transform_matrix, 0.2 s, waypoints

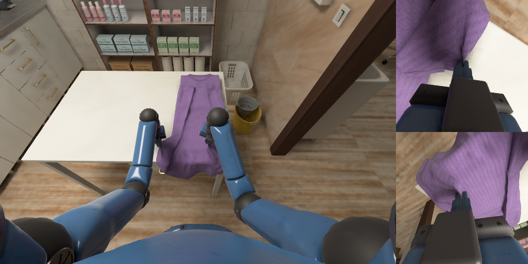R 523 -54 907, 17 8 -98, 36 92 14, 4. L 565 208 815, 1 0 -100, -24 97 0, 4. Base. Head 0 55. Camera 102 0 1582, 57 0 -82, 0 -100 0
right matrix: -0.918 0.357 0.174 0.523 0.374 0.924 0.079 -0.054 -0.133 0.137 -0.982 0.907; gripper: 0.004
left matrix: -0.970 -0.243 0.009 0.565 -0.243 0.970 0.002 0.208 -0.009 -0.001 -1.000 0.815; gripper: 0.004
base: 0.000 0.000 0.000
head: -0.002 0.960

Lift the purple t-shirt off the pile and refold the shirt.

right matrix: -0.913 0.363 0.183 0.520 0.383 0.920 0.086 -0.034 -0.137 0.148 -0.979 0.908; gripper: 0.003
left matrix: -0.970 -0.243 0.006 0.565 -0.243 0.970 0.004 0.208 -0.007 0.002 -1.000 0.812
